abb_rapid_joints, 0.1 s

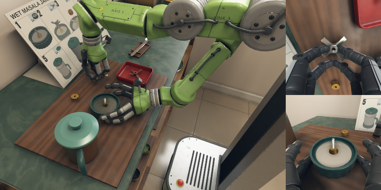R joints -61 10 36 12 62 47 21, 506 257 41, 90 35 -25, 37 -93 0, 126, tips 19 -73 146, 18 69 147, -18 54 146, -18 -53 146. L joints -6 24 42 17 31 -100 21, 616 142 43, 0 0 -100, -96 27 0, 13, tips 18 15 146, 18 -14 145, -18 -5 145, -18 6 145. Torso joints 827. Base. Camera 262 664 568, 20 -67 -71, -93 -35 7
T_ROB_R: MoveAbsJ [-61.4,10.2,36.0,11.8,61.6,46.8,20.5], vmax, fine, tool0;
T_ROB_R: g_MoveTo 126.1;
T_ROB_R: Set_thumb [18.5,-73.3,146.5];
T_ROB_R: Set_index [18.4,69.4,146.8];
T_ROB_R: Set_middle [-18.4,54.2,145.9];
T_ROB_R: Set_ring [-18.4,-53.2,146.0];
T_ROB_L: MoveAbsJ [-5.9,24.5,41.7,17.5,31.0,-100.4,21.3], vmax, fine, tool0;
T_ROB_L: g_MoveTo 13.4;
T_ROB_L: Set_thumb [18.1,15.0,145.7];
T_ROB_L: Set_index [18.4,-14.5,145.3];
T_ROB_L: Set_middle [-18.4,-4.7,145.2];
T_ROB_L: Set_ring [-18.4,5.6,145.4];
Set_torso [827.1];
Set_base [0.0,0.0,0.0];

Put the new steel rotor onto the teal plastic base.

T_ROB_R: MoveAbsJ [-61.3,10.8,34.7,11.6,61.4,46.6,21.1], vmax, fine, tool0;
T_ROB_R: Set_thumb [18.5,-73.4,146.4];
T_ROB_R: Set_index [18.4,69.3,146.9];
T_ROB_R: Set_middle [-18.4,6.9,137.9];
T_ROB_R: Set_ring [-18.4,-6.8,138.0];
T_ROB_L: MoveAbsJ [-5.8,20.5,51.8,16.3,34.3,-107.3,31.9], vmax, fine, tool0;
T_ROB_L: g_MoveTo 0.0;
T_ROB_L: Set_thumb [18.1,-0.5,139.2];
T_ROB_L: Set_index [18.4,6.7,135.6];
T_ROB_L: Set_middle [-18.4,16.7,133.5];
T_ROB_L: Set_ring [-18.4,-15.9,133.5];
Set_base [0.1,0.1,0.0];
